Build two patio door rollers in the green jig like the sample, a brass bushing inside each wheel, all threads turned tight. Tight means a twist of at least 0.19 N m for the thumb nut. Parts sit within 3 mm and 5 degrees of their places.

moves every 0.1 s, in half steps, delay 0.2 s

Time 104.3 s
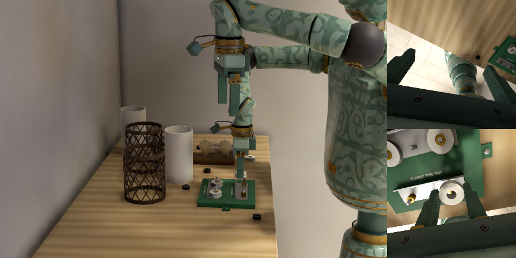C516 R533660677500600500509500600037e540579745 L516580574499600500483500599110e582541547

R518510499
R507516499
R503518499
R500516500
R500512500
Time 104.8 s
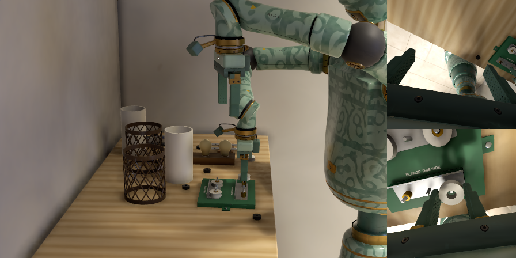C516 R536663677500600500509500600037e540581744 L516580574499600500483500599110e582541547

R502508501
R502508501
R502508501
hold
hold
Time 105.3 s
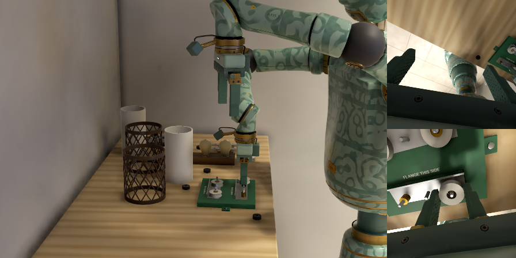C516 R536665677500600500509500600037e540582744 L516580574499600500483500599110e582541547

hold
R502504501
R502500501
R502498501
hold
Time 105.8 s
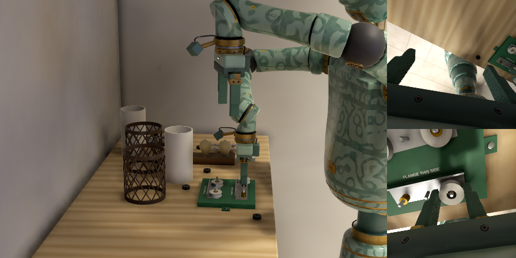C516 R536665677500600500509500600037e540582744 L516580574499600500483500599110e582541547

R502500501
R502502501
R500504500
R500506500
hold
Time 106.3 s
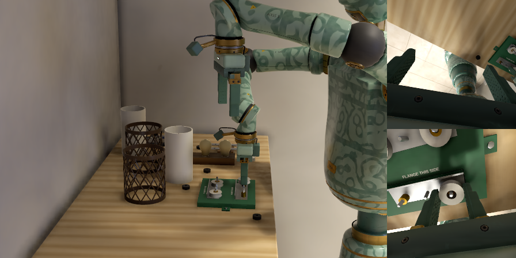C516 R536665677500600500509500600037e540582744 L516580574499600500483500599110e582541547

hold
hold
R502504501
R502508501
R500510500
R500508500
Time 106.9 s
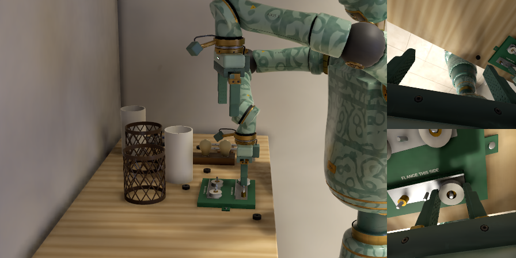C516 R536667677500600500509500600037e540583744 L516580574499600500483500599110e582541547

R500512500
hold
R500514500
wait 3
R500500500
hold
hold
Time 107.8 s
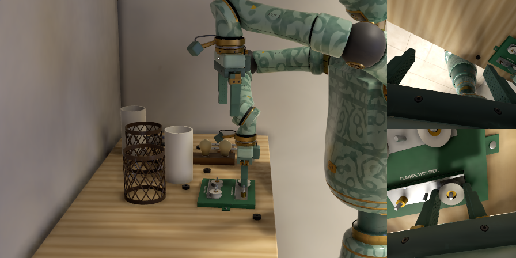C516 R536667677500600500509500600037e540583744 L516580574499600500483500599110e582541547

R500500500
R502498501
hold
hold
R500500500
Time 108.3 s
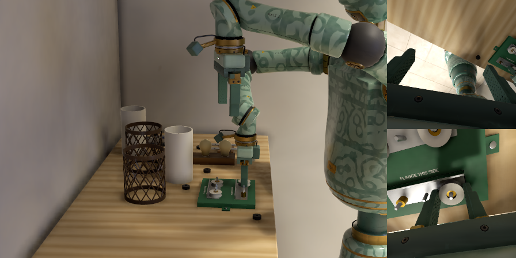C516 R536667677500600500509500600037e540583744 L516580574499600500483500599110e582541547

hold
R500500500500500500510
R500498500500500500507
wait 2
R502494501
R500486500
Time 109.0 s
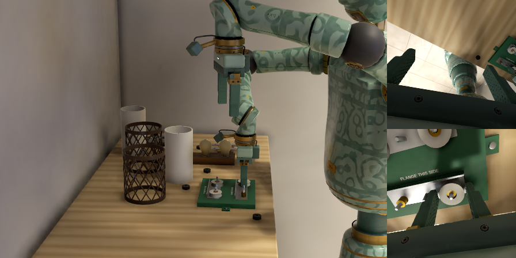C516 R536667677500600500509500600044e540583744 L516580574499600500483500599110e582541547

R500482500
R502488501
R502494501
hold
hold
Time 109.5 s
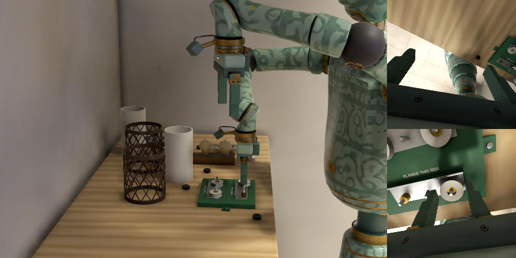C516 R536664677500600500509500600044e540581744 L516580574499600500483500599110e582541547

R500500500500500500475
hold
hold
hold
hold
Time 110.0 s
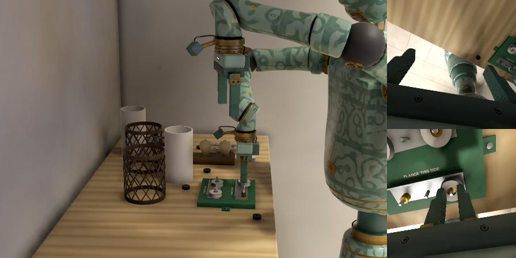C516 R536664677500600500509500600019e540581744 L516580574499600500483500599110e582541547

R502506501
R502510501
R502508501
hold
hold
R502508501
